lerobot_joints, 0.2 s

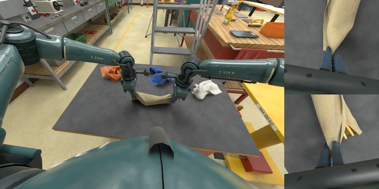R joints 92 32 -108 96 -87 67 -27, 470 -109 865, 0 11 -99, 100 -1 0, 6. L joints 99 28 -118 92 -80 61 -30, 486 105 865, 1 -10 -100, -100 0 -1, 4. Torso joints 381. Base. Head 7 49. Camera 107 10 1306, 65 8 -75, 13 -99 0
{"right_j1.pos": 92.3, "right_j2.pos": 32.3, "right_j3.pos": -108.4, "right_j4.pos": 95.8, "right_j5.pos": -86.7, "right_j6.pos": 67.0, "right_j7.pos": -27.1, "right_grip.pos": 6, "left_j1.pos": 98.6, "left_j2.pos": 27.5, "left_j3.pos": -117.6, "left_j4.pos": 91.7, "left_j5.pos": -79.7, "left_j6.pos": 61.3, "left_j7.pos": -30.4, "left_grip.pos": 4, "t1.pos": 381.1, "forward.pos": 0.0, "left.pos": 0.0, "turn_left.pos": 0.0, "pan.pos": 7.2, "tilt.pos": 48.9}

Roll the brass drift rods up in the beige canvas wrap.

{"right_j1.pos": 91.5, "right_j2.pos": 32.1, "right_j3.pos": -109.0, "right_j4.pos": 95.5, "right_j5.pos": -87.3, "right_j6.pos": 66.0, "right_j7.pos": -27.1, "right_grip.pos": 4, "left_j1.pos": 97.0, "left_j2.pos": 26.6, "left_j3.pos": -117.6, "left_j4.pos": 88.7, "left_j5.pos": -79.8, "left_j6.pos": 60.8, "left_j7.pos": -32.2, "left_grip.pos": 0, "t1.pos": 381.5, "forward.pos": -0.2, "left.pos": -0.1, "turn_left.pos": 0.0, "pan.pos": 7.2, "tilt.pos": 48.9}
